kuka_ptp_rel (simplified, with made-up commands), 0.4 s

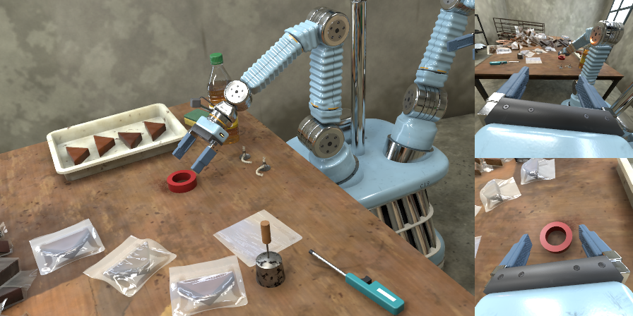R joints 93 -30 6 130 53 8 126, 117 -650 67, 14 -81 -57, -99 -17 0, 94. L joints -23 -11 -17 112 62 86 77, 326 79 259, -13 -99 -9, -99 13 -9, 94. Torso joints 187. Camera 1322 -956 759, -81 30 -49, 40 91 -11

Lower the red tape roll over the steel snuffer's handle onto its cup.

R: PTP_REL {A1 -16.98, A2 5.77, A3 -11.13, A4 0.48, A5 1.06, A6 -10.18, A7 -4.32}
